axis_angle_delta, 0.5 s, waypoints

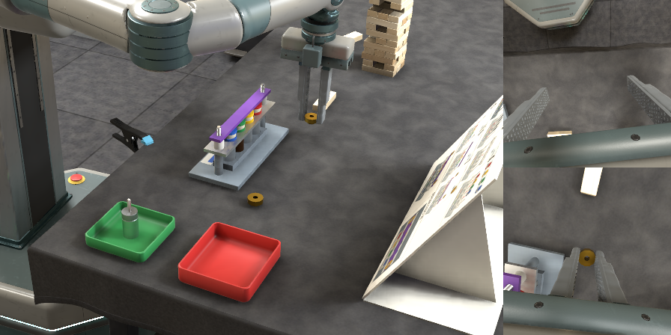R 661 -98 45, -1 0 -100, 100 -1 -1, 25. L 455 148 151, 0 0 -100, 0 100 0, 128. Camera 1017 -1491 843, -27 79 -54, 94 34 2

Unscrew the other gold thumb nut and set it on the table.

right position: 0.4 0.1 -2.8; rotation: -0.03 -0.14 -0.99 5.0; gripper: 0.0
left position: 0.0 0.0 0.0
